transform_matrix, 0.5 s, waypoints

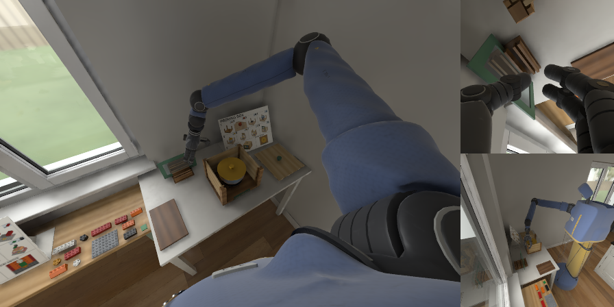R 770 -61 234, 6 30 -95, -91 42 7, 16, tips 0 -20 177, 15 19 178, -15 19 179. Base. Head -23 47. Camera 131 -38 915, 62 -27 -74, -40 -92 0
matrix: -0.419 -0.906 0.064 0.770 -0.859 0.418 0.296 -0.061 -0.295 0.069 -0.953 0.234; gripper: 0.016; thumb: 0.000 -0.020 0.177; index: 0.015 0.019 0.178; middle: -0.015 0.019 0.179
base: 0.000 0.000 0.000
head: -0.406 0.822

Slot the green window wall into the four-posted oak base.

matrix: 0.128 -0.987 -0.097 0.861 -0.931 -0.153 0.331 0.011 -0.341 0.048 -0.939 0.223; thumb: 0.000 -0.021 0.177; middle: -0.015 0.020 0.179
head: -0.403 0.820
